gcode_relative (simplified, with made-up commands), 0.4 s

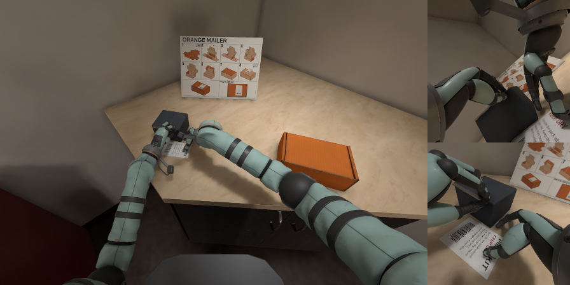R 562 119 15, -5 54 -84, 100 0 -6, 76, tips 13 8 105, 17 70 105, 3 123 91. L 579 164 74, 83 -24 -50, -48 14 -86, 1, tips 13 -35 104, 18 -48 105, 3 -49 105. Base. Head 0 45. Camera 108 1 533, 67 0 -75, 0 -100 0

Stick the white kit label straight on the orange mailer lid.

T1 G91 G1 X0.0 Y0.0 Z0.0 A0.0 B0.0 C0.0 S76.3
T2 G91 G1 X-0.9 Y0.5 Z0.1 A0.0 B0.0 C0.0 S0.4
T2 M100 (thumb) 0.9 -6.1 -4.3
T2 M100 (index) -0.7 3.0 -2.0
T2 M100 (middle) 0.3 1.9 -1.3
